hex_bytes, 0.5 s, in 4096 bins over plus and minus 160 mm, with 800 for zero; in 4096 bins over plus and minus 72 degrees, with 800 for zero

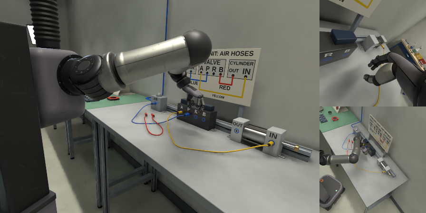R 168 201 735, 5 100 6, 87 -1 -49, 22, tips 12 22 104, 20 56 105, 5 57 105, -8 33 56. Base. Camera 319, 1 26 97, 100 -5 0

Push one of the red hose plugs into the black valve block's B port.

A2F0FA84981A804697B9D800800800800800800800800800800800800800800800
